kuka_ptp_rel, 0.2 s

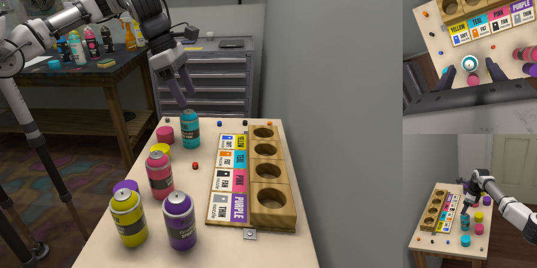R joints -43 107 85 111 88 75 -54, 752 -137 1007, 33 -11 -94, -29 -96 1, 70. Torso joints 627. Camera 766 -722 1248, 3 85 -52, 100 -6 -6

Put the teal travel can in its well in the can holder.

PTP_REL {A1 -0.21, A2 -0.50, A3 0.88, A4 0.23, A5 1.12, A6 -0.68, A7 -0.42}
